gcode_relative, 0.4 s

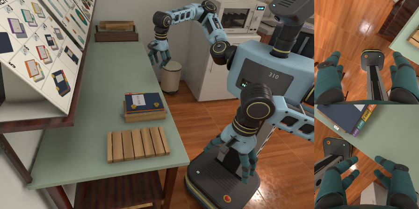R 269 -470 993, 1 1 -100, 17 -98 -1, 35, tips 18 -26 131, 19 26 131, -19 25 131, -19 -25 131. L 500 114 982, 0 0 -100, 0 -100 0, 112, tips 19 66 131, 19 -66 131, -19 -66 131, -19 66 131. Base. Camera 900 213 1449, -53 -57 -62, -76 65 6

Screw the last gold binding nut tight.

T1 G91 G1 X-0.5 Y-1.7 Z0.7 A0.0 B0.0 C0.0 S35.2
T2 G91 G1 X0.4 Y0.2 Z-0.3
